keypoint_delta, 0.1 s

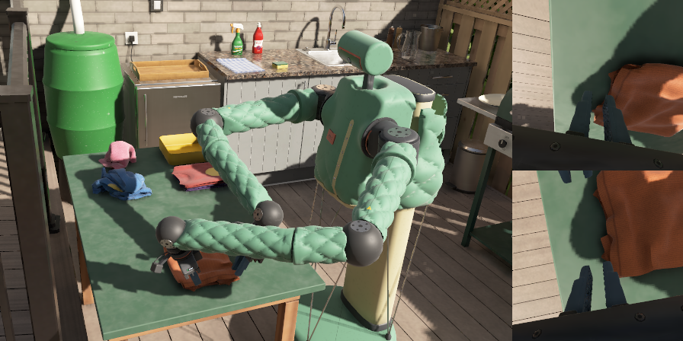R 8 987 1332, -39 92 -5, -41 -12 90, 16. L -115 987 1277, 30 92 26, -41 -12 90, 16. Base. Camera 1856, 3 44 90, 100 -7 0

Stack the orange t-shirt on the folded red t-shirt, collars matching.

R494487511498500504498499504 L494487511499499503499500503 B500500500
